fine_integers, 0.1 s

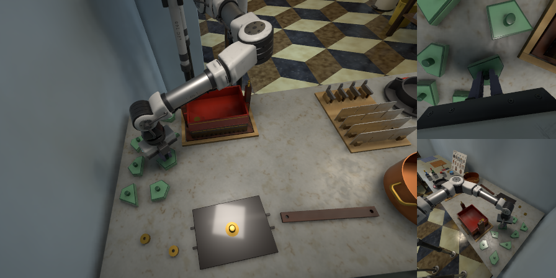R 730 -235 38, 0 -1 -100, -57 82 -1, 14. Base. Camera 1078 -57 623, -56 -2 -83, 9 99 -9
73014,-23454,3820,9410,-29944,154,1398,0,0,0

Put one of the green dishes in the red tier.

72976,-23394,5870,9539,-29903,153,0,18,23,2
